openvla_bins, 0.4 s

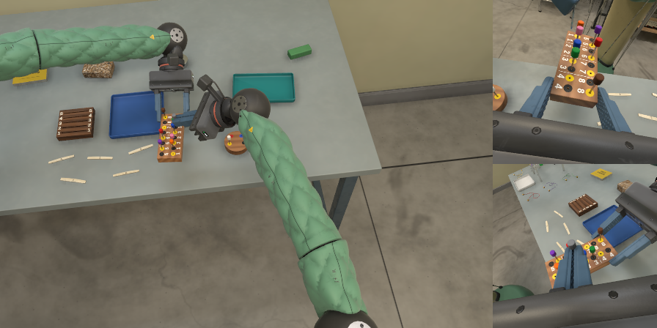R -163 -105 1094, -82 7 56, 28 -82 50, 1. L -195 -124 1195, 3 100 -4, -100 3 2, 60. Camera 1074, -2 -53 -85

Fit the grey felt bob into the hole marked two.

127 146 148 127 114 107 7 131 129 126 128 138 147 115
